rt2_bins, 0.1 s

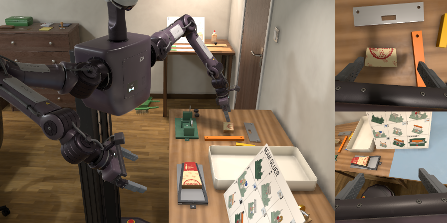R 384 -357 1149, 39 66 -64, 70 -66 -25, 110. L 307 638 893, 30 14 -95, 33 -94 -4, 110. Base. Camera 860 -1002 1740, -45 78 -44, 86 51 1

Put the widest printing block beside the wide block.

0 128 128 128 128 128 128 0 127 134 118 126 129 129 1 128 128 128
